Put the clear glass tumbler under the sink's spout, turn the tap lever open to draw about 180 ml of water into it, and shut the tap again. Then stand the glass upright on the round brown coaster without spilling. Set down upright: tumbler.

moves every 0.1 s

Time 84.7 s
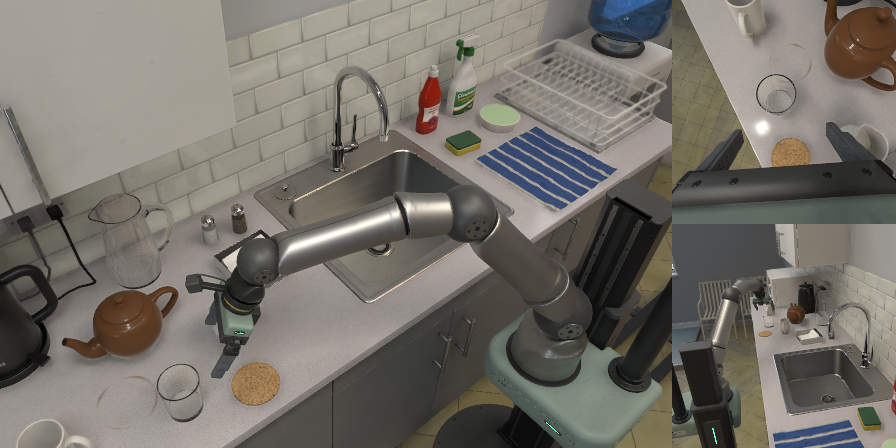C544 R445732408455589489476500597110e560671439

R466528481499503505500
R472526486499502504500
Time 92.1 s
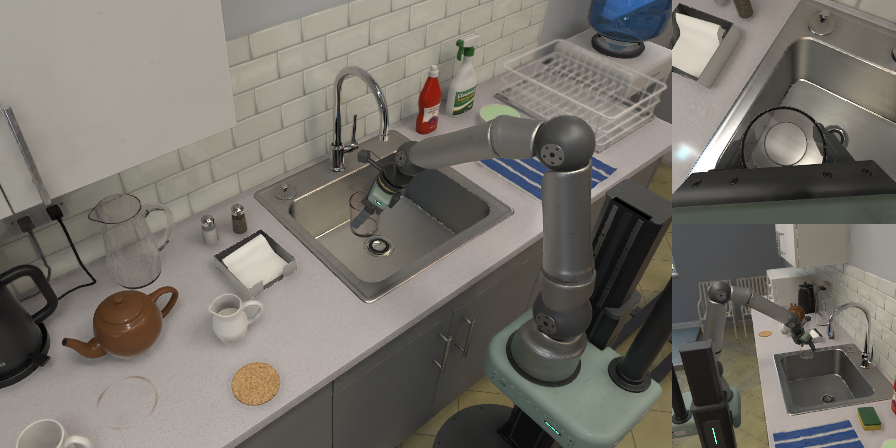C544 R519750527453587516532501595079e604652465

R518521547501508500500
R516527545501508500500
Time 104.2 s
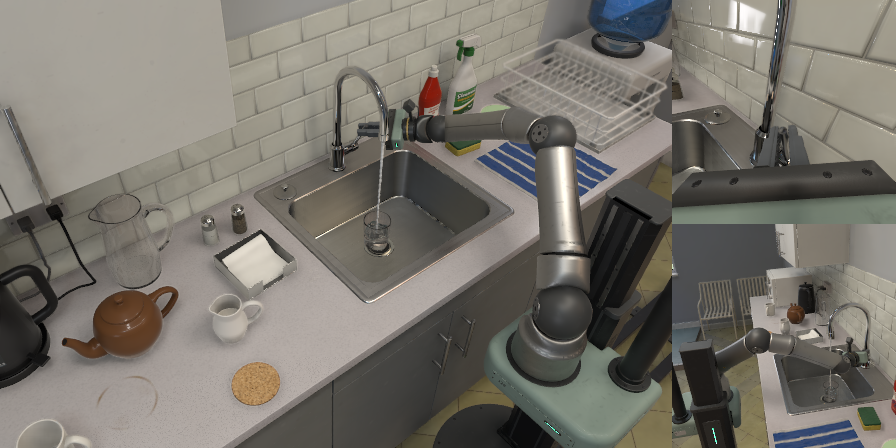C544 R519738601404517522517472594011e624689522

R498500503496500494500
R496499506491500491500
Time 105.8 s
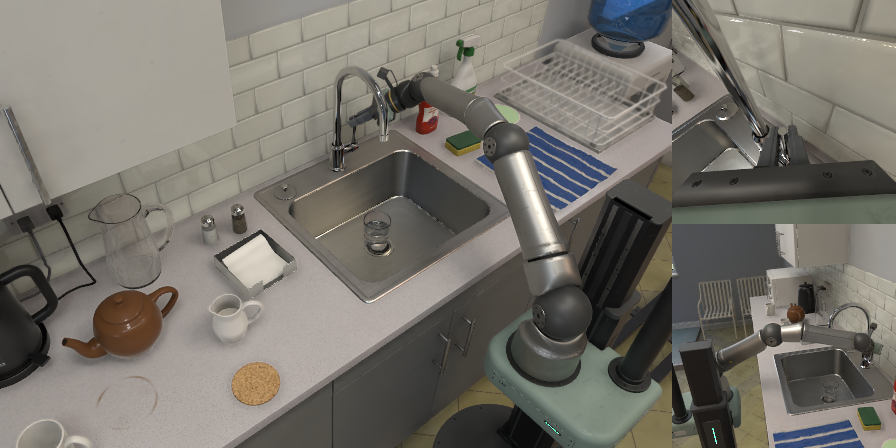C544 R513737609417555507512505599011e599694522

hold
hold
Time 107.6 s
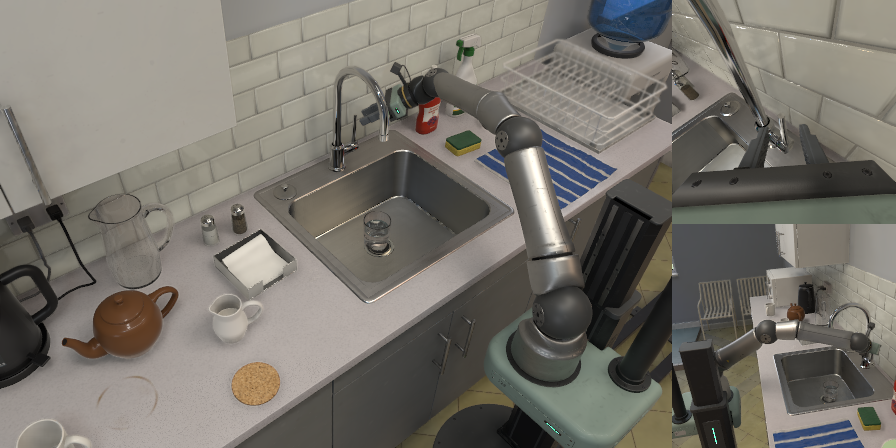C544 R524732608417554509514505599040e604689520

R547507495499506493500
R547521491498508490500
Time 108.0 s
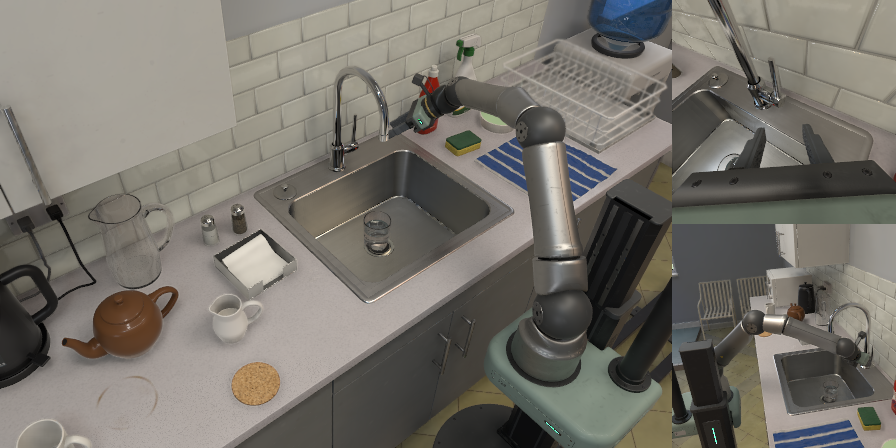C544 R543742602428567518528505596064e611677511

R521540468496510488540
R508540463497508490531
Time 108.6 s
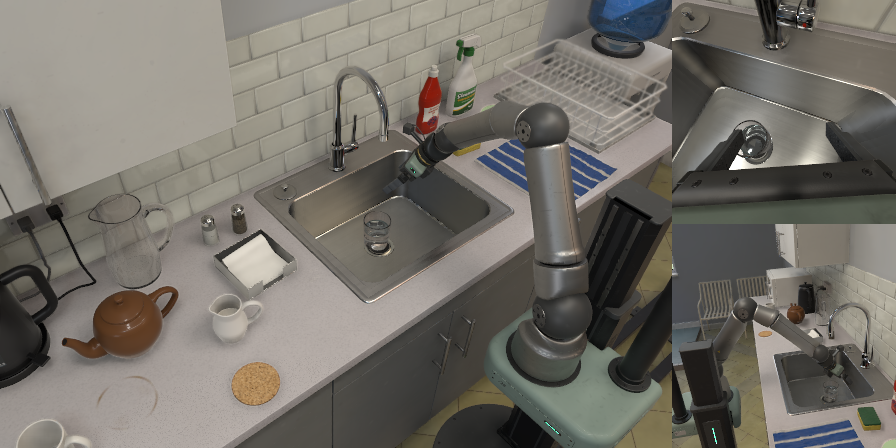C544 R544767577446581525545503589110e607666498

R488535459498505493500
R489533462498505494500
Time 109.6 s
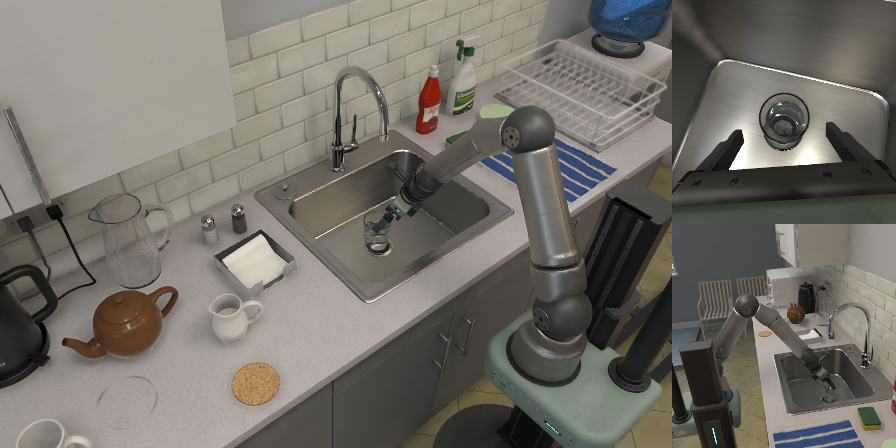C544 R539783558457586526552500585110e598665493

R498504501
R496509503
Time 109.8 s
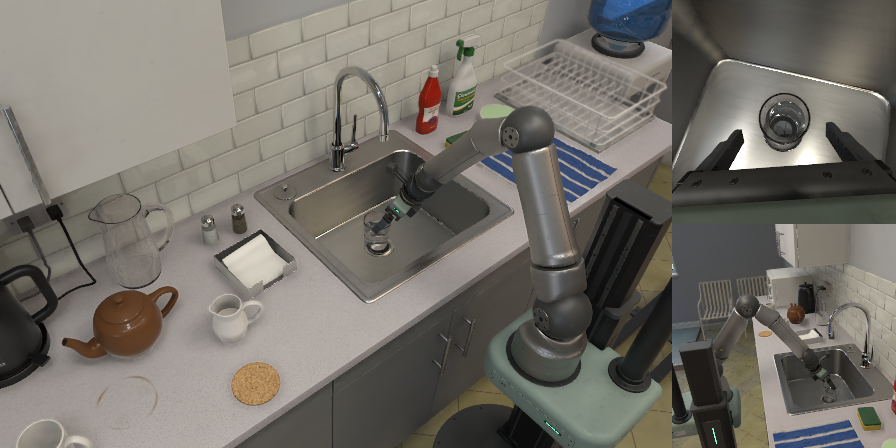C544 R538785558457586526552500585110e598666494

R492517505
R488524507
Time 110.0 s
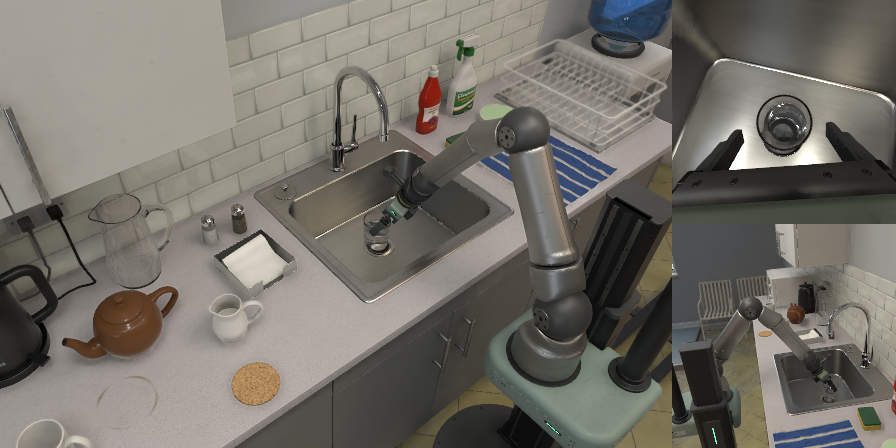C544 R536789560457586526552500585110e597668497

R486528508
R486527509
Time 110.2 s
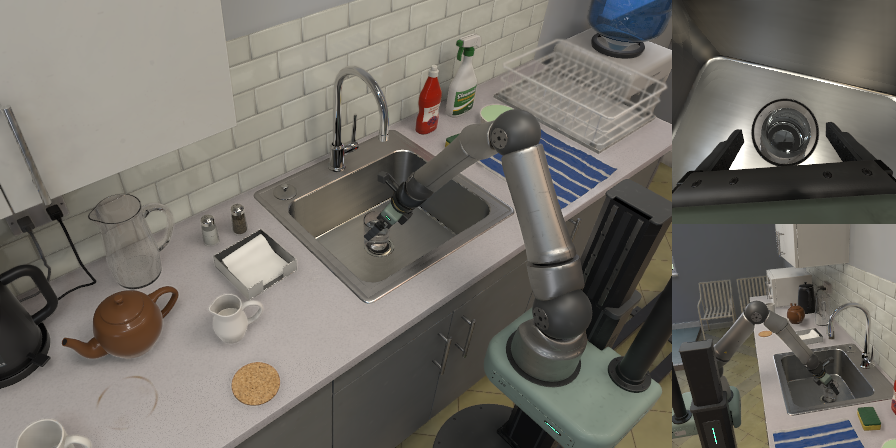C544 R533795562457587526552500585110e595673502

R490521507
R493514504
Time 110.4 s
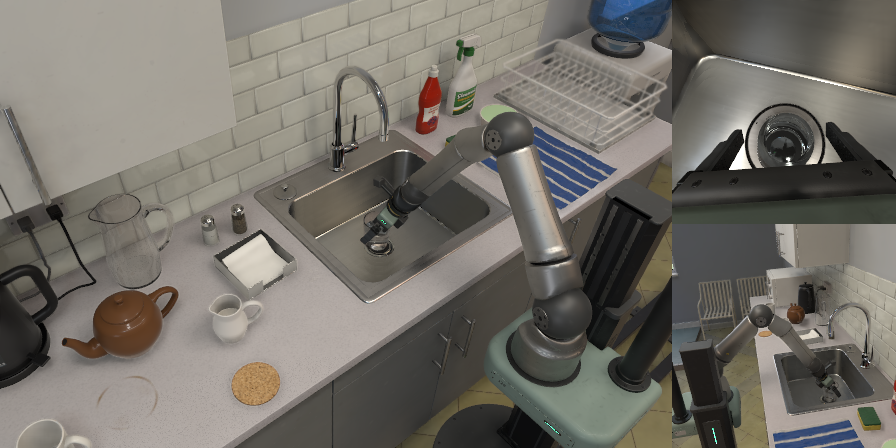C544 R531799563457587526552500585110e594677506

R497507503
hold
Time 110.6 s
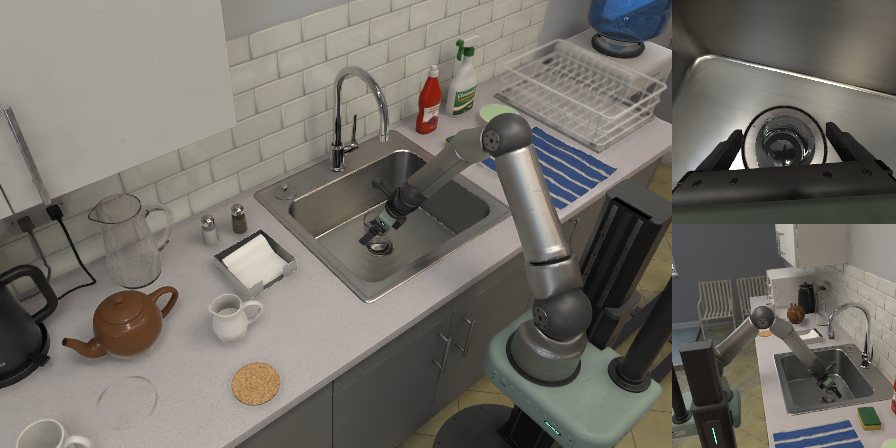C544 R530801564457586526552500585110e593679508

hold
R499499499500500500460
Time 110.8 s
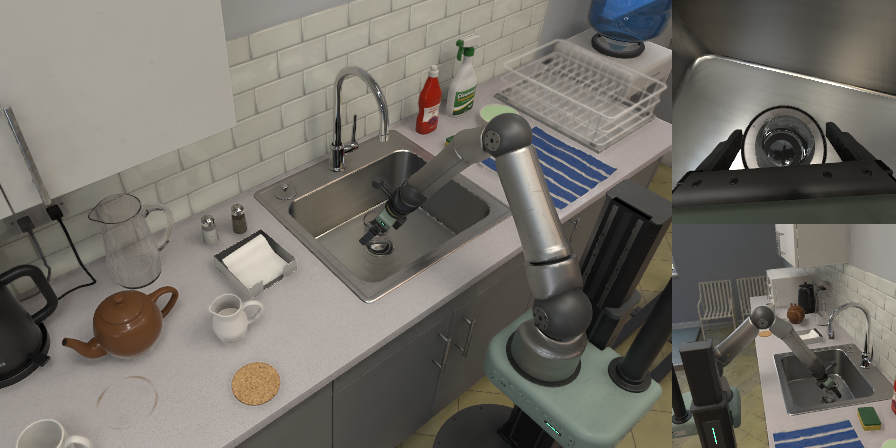C544 R530801564457586526552500585107e594679508

R499500500500500500460
R500500500500500500460
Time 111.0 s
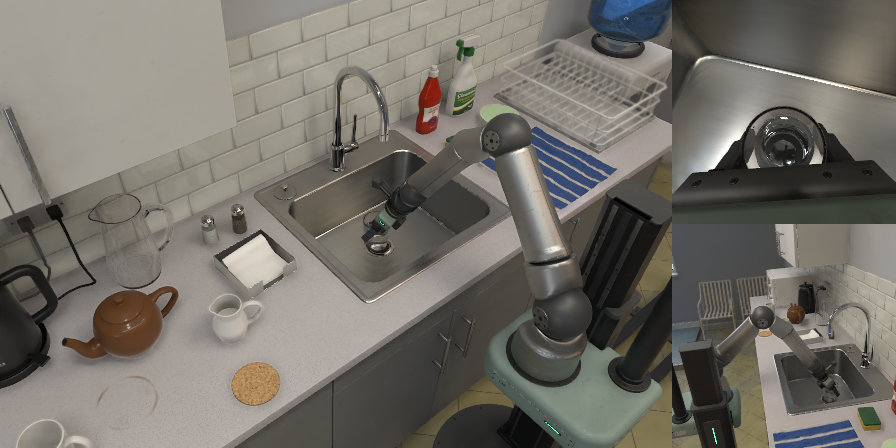C544 R530801563457586526552500585078e593679508

R500501500500500500490
R500501500500500500490
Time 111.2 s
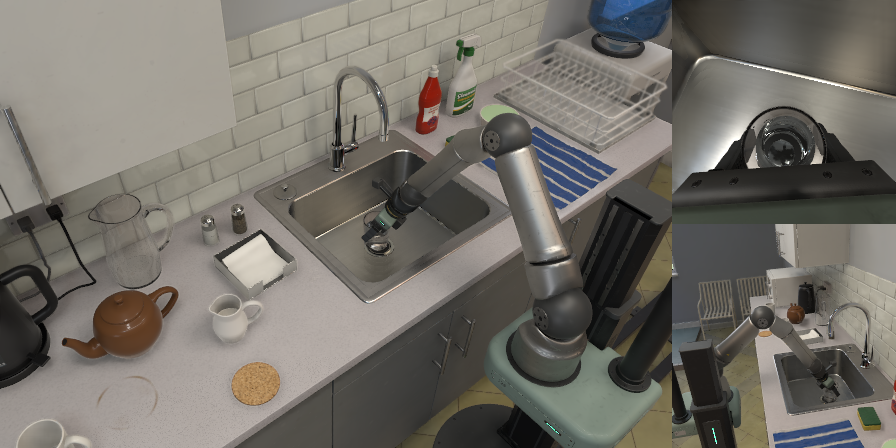C544 R530801563457586526552500585079e593679508

R500501500500500500490
hold
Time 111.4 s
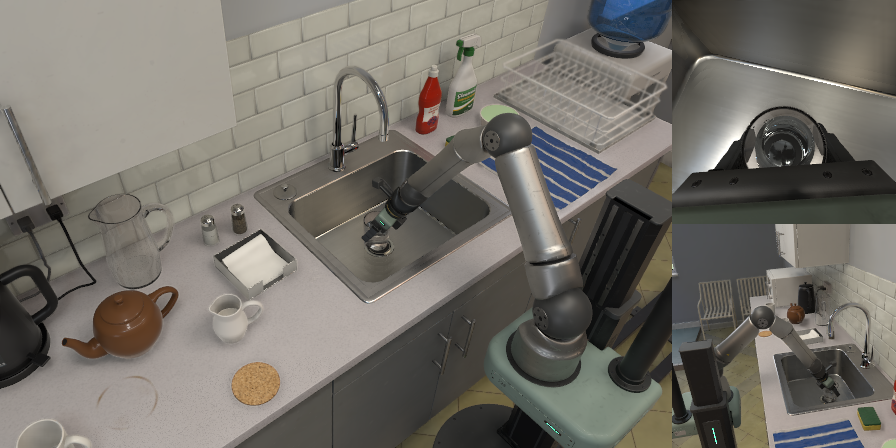C544 R530801563457586526552500585079e593679508

hold
R500496500
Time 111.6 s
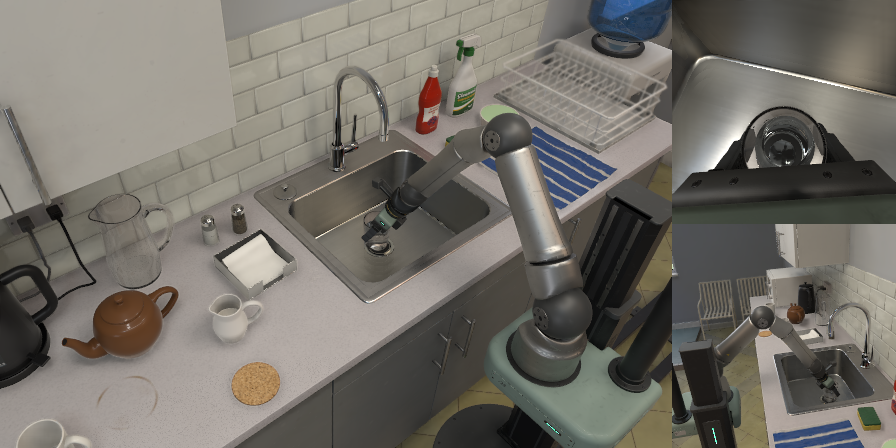C544 R530801563457586526552500585079e594679508

R500489499
R499476498
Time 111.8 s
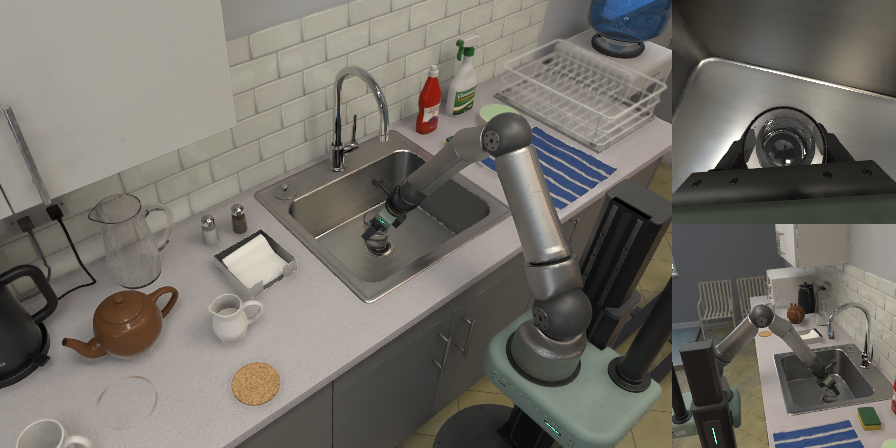C544 R530798563457587526552501585079e593677506

R500465496
R499455488500499500500
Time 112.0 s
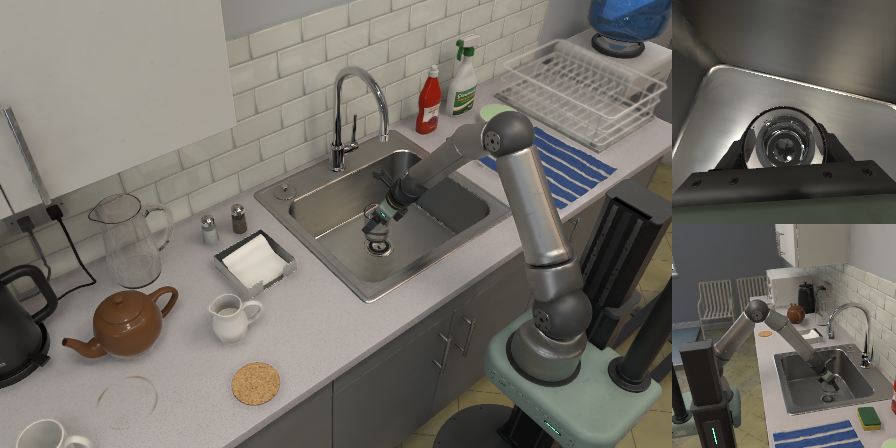C544 R530789562457587526552501585079e592673500

R499451481500497500500
R498450476500496500500
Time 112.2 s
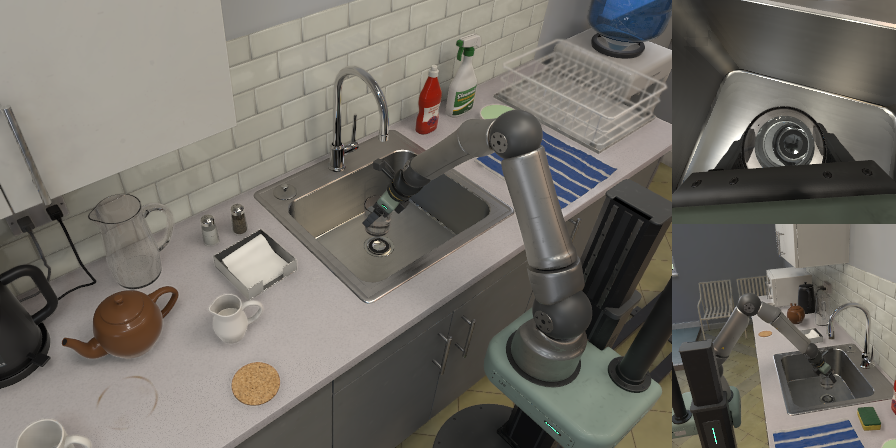C544 R530779557456587525550501587079e592666491

R498451473500496500500
R496453469501496500500
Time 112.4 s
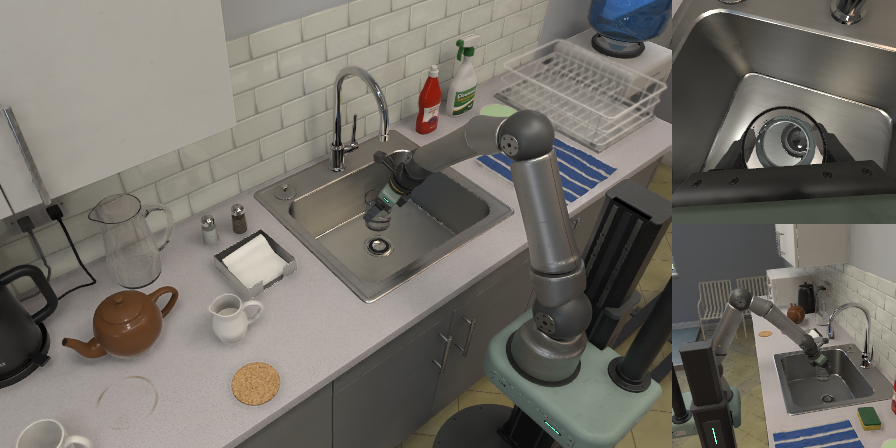C544 R529768551456586523547500588079e594661482

R494456466500496500500
R491461461500495500500
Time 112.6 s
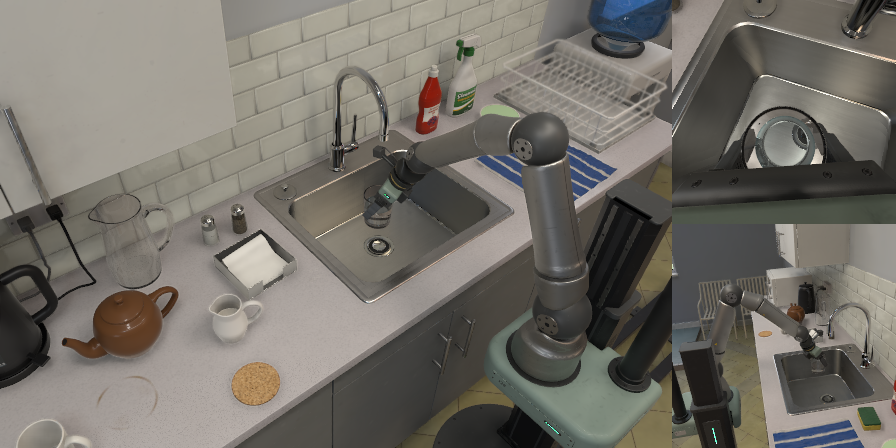C544 R528759543455586522544500590079e597656473

R488466457500494500500
R485473453500493500500
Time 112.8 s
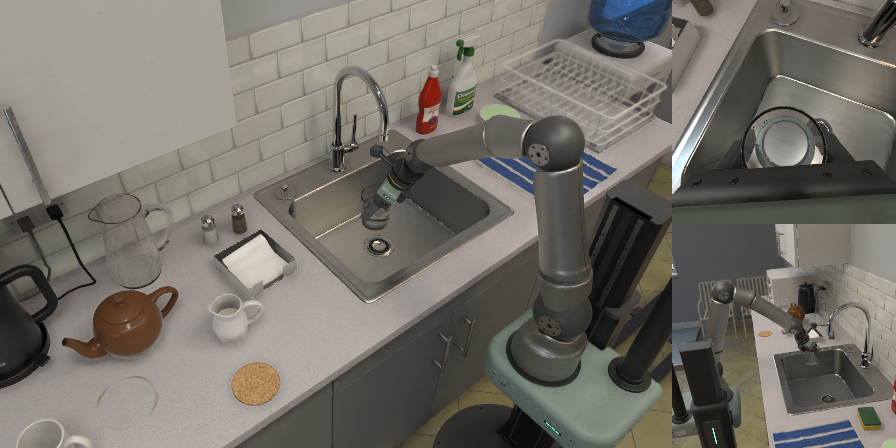C544 R525752533454586520540500592079e600653465

R482479452500492500500
R481486450500492500500
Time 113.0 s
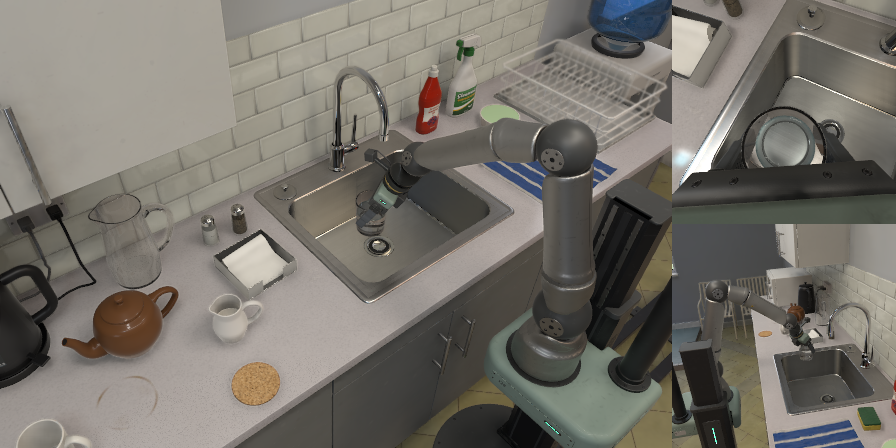C544 R521748522453586517534500594079e604651460

R479491449500492500500
R478495448500492500500
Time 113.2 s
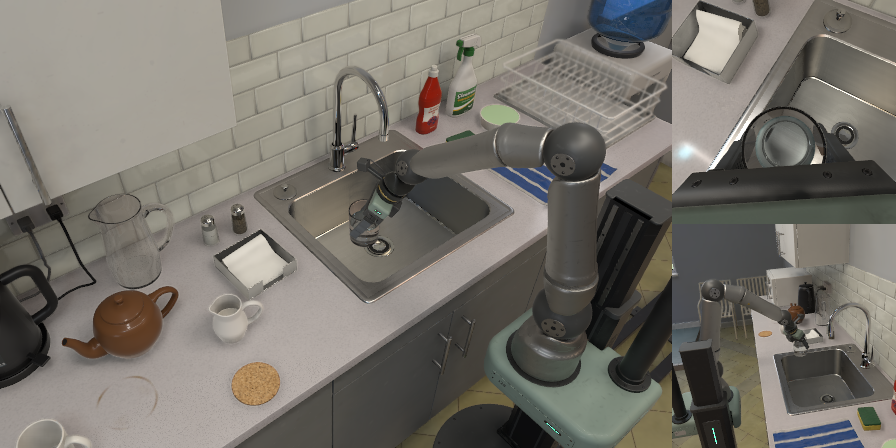C544 R516747511452586514529500596079e606650456

R478497449500493500500
R479499448500493500500
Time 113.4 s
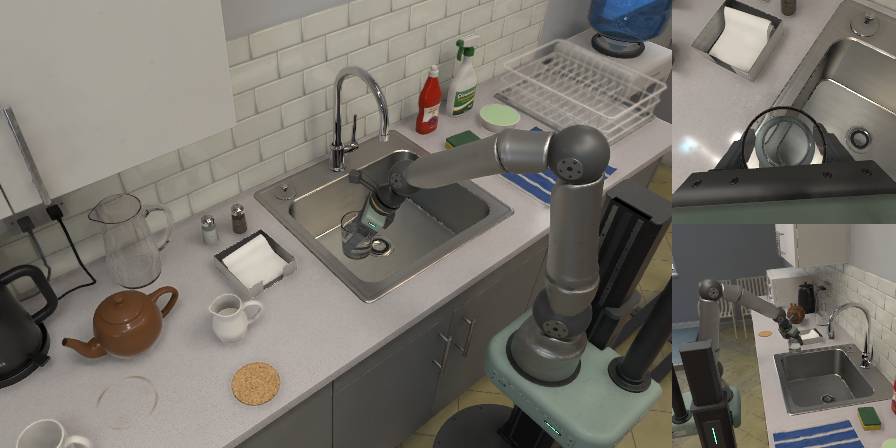C544 R511747500451587512524500597079e606650453

R478499448500492500500
R478499448499492500500
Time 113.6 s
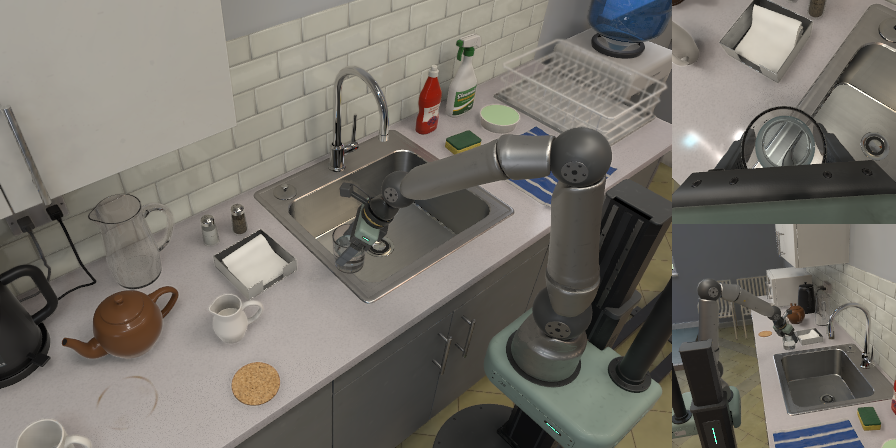C544 R507747488451587509518500598079e606650451

R478499449499492500500
R477498449500492500500
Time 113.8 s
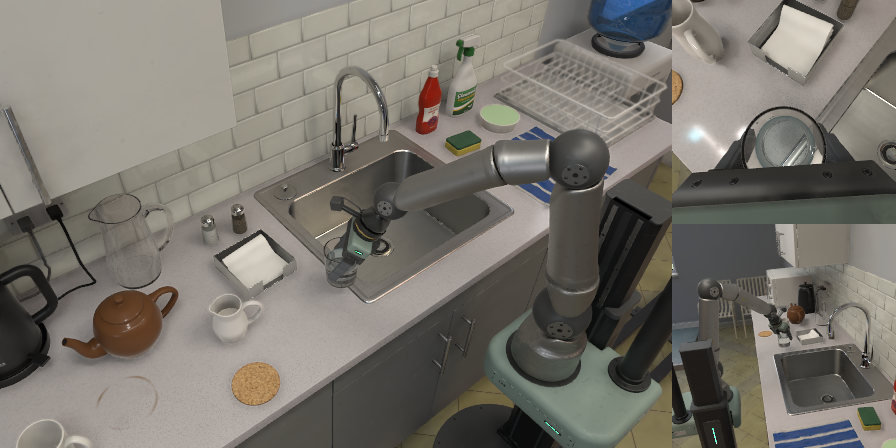C544 R502747477451587506512500599079e605650450

R477498450500492500500
R476499450500493500500
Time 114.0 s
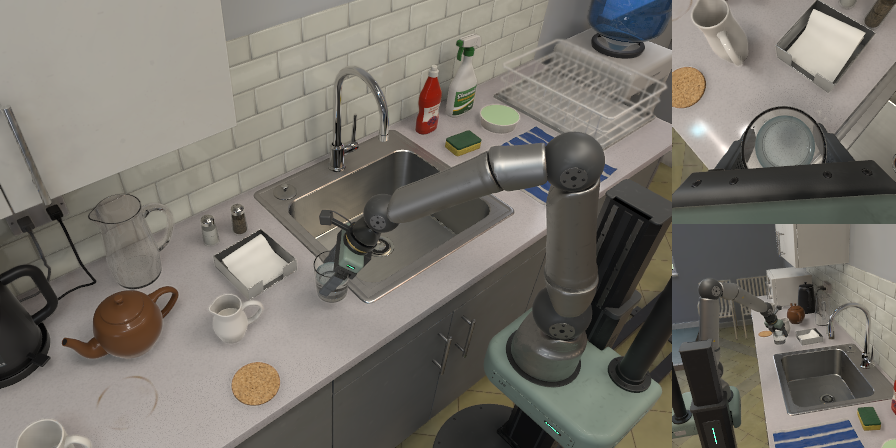C544 R497747466450587503506500600079e603650449

R475499451500493501500
R473498451500493501500
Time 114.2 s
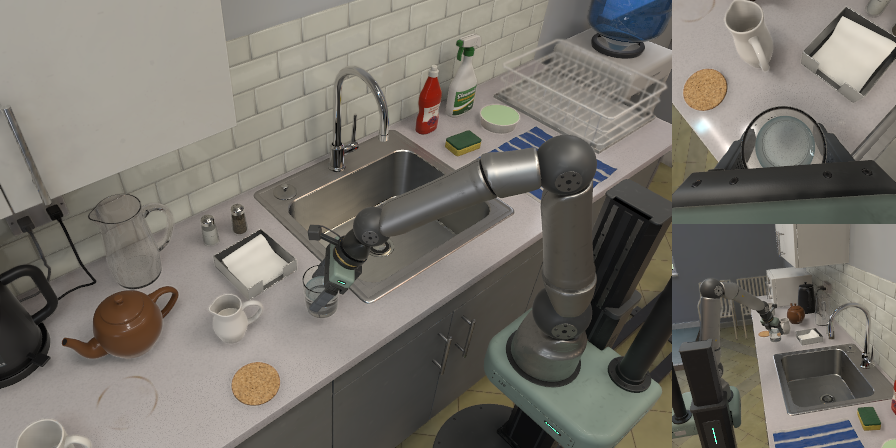C544 R491747455450586501501500600079e599651447

R472498452500493500500
R469499453500493500500
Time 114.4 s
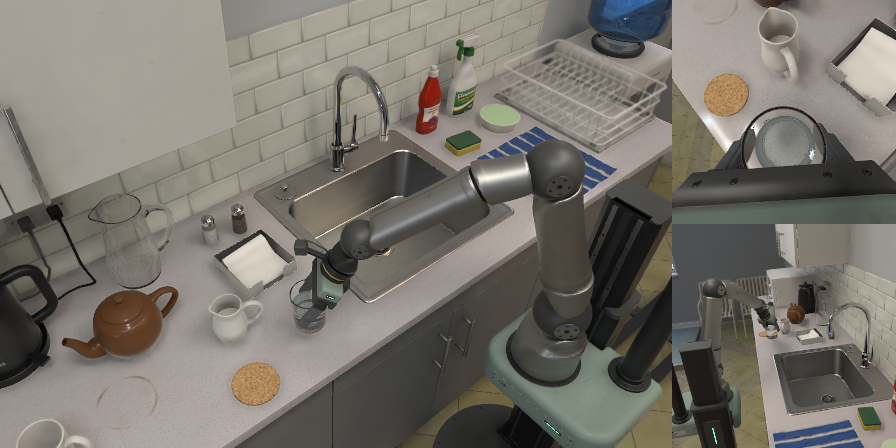C544 R484747444450587498496500600079e595652446

R468499455500494500500
R466499457499495500500
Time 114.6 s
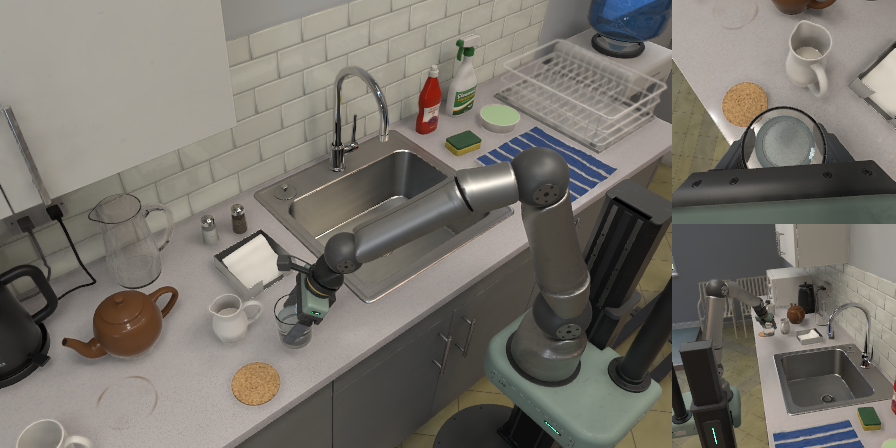C544 R477747434450587496491500600079e588654443

R465499459499495500500
R465501462500495501500
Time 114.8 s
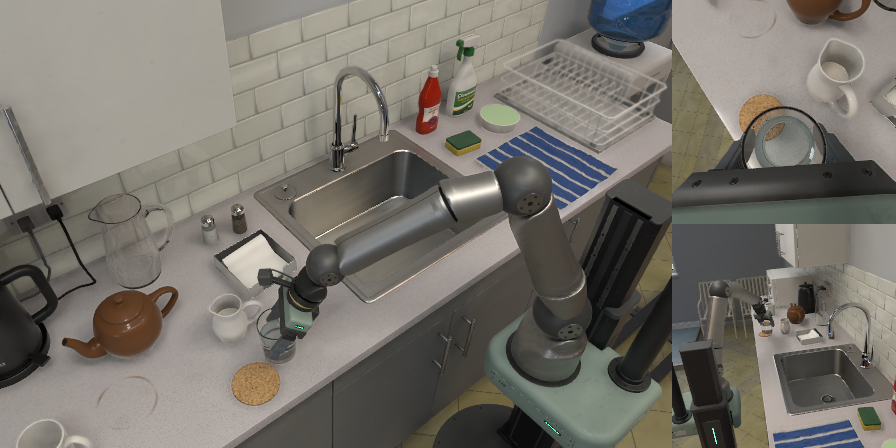C544 R469747425451587494487500599079e581657441

R468503465500495501500
R475508473500496501500
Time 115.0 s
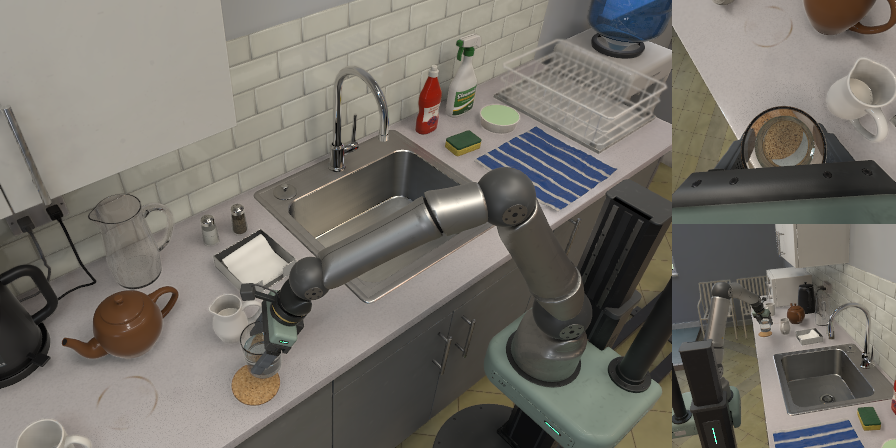C544 R462749418451587492484500599079e575661438

R483514482500497500500
R492514490
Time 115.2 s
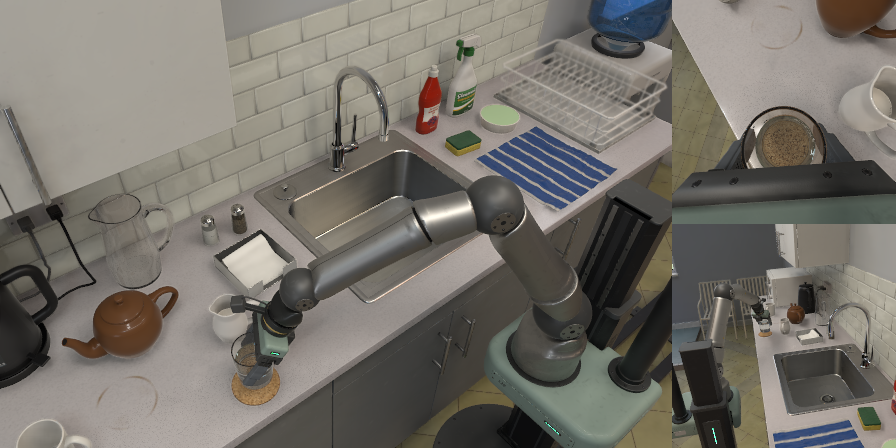C544 R459752414451587491482500598079e570664436

R497511497
R500505500
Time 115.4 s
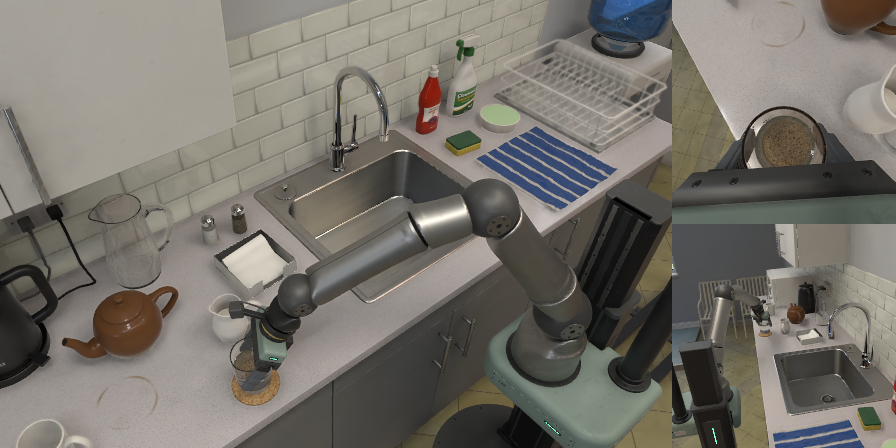C544 R459754414451587491482500598079e568665436

hold
hold
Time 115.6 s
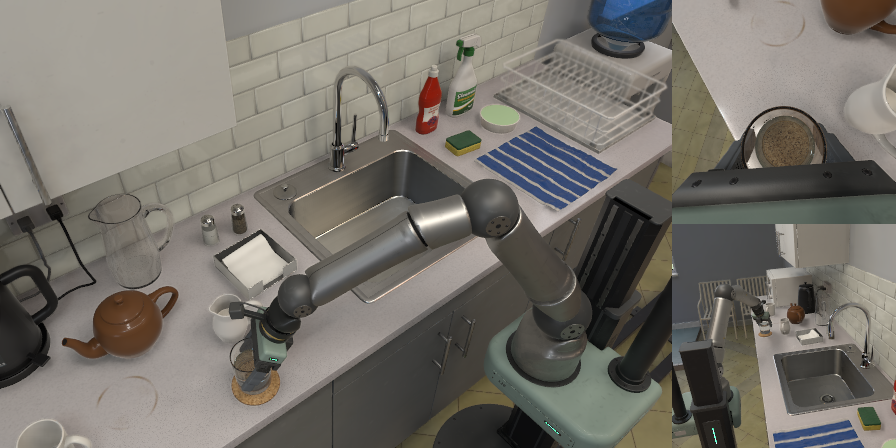C544 R459755414451587491482500598079e568665436

hold
R501499501
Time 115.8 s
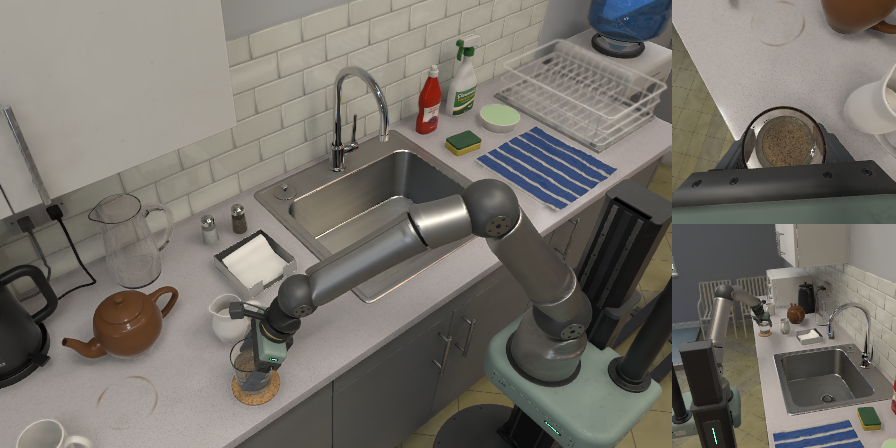C544 R459755414451587491482500598079e568665436

R501501501
R502503501
